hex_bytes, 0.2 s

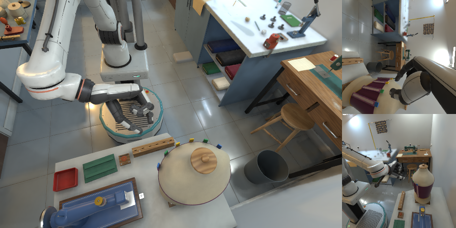R -57 483 260, 56 67 -48, 65 0 76, 15, tips 30 42 177, 30 94 178, 9 62 106, -14 57 94, -30 54 89. Camera 881, 6 84 53, 100 -7 0

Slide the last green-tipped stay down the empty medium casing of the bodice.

done
